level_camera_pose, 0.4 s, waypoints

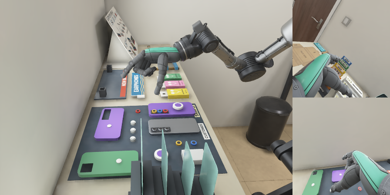R -19 258 523, -47 72 -51, -87 -29 40, 64, tips 15 -7 124, 16 100 125, 6 43 74, -10 40 66, -21 40 59. L 198 191 -52, -79 24 57, 59 3 81, 96, tips 15 12 123, 21 -106 124, 4 -106 125, -13 -107 122, -28 -104 102. Base. Camera 431, -1 51 86, 100 1 0
R495564381453572449413471540064t500500500i500500500m500500500r500500500l500500500 L550548237421524557559503581096t500500500i500500500m500500500r500500500l500500500 B500500500

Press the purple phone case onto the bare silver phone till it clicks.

R485576385472594478405477521064m500501501
